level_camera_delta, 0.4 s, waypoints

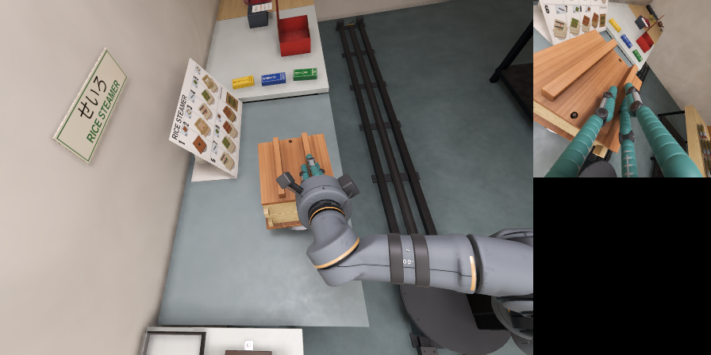R 27 534 348, -6 49 87, -3 -87 49, 20. Base. Camera 813, -13 85 51, 99 16 0

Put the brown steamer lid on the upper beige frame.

R500501500500500500515
